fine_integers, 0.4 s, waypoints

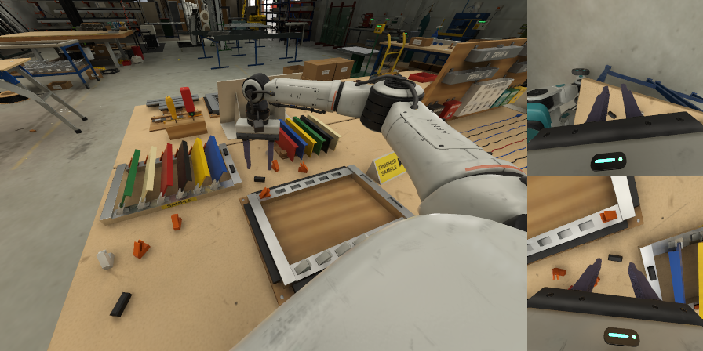R 549 -310 79, -1 0 -100, 64 77 -1, 64. L 391 350 168, 0 0 -100, 97 22 0, 29. Base. Head -34 43. Camera 138 -47 483, 60 -41 -68, -57 -82 0
54929,-31019,7900,-10732,-29434,98,6389,39064,34975,16782,19574,24561,-31,2895,0,0,0,-6008,7498

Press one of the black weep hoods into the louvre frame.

54935,-30989,7010,-10732,-29497,36,6389,39061,35008,16767,19568,24561,-41,2895,-19,-2,4,-5990,7501
